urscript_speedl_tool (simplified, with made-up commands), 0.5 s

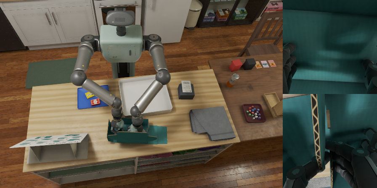R -108 1547 535, 0 93 -38, 100 -1 -1, 0, tips 0 -7 144, 23 0 143, 0 8 147, -23 7 146. L 30 1562 539, -1 100 -8, 100 1 -4, 122, tips 0 70 146, 23 -68 147, 0 -70 147, -23 -70 147. Base. Camera 1584, 4 87 49, 100 -4 0

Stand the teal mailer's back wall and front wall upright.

right: speedl(in_tool([0.002, 0.000, 0.001, 0.00, 0.00, 0.00]), a=5)
right: rq_move(255)
right: set_thumb([0.000, 0.000, 0.000])
right: set_index([0.000, 0.000, 0.000])
right: set_middle([0.000, -0.003, -0.002])
right: set_ring([0.000, 0.004, 0.000])
left: speedl(in_tool([0.020, 0.102, -0.182, 0.20, -0.16, 0.41]), a=5)
left: rq_move(0)
left: set_thumb([0.000, 0.015, -0.002])
left: set_index([0.000, -0.015, -0.002])
left: set_middle([0.000, -0.010, 0.001])
left: set_ring([0.000, -0.009, 0.000])
set_base([0.000, 0.000, 0.000])
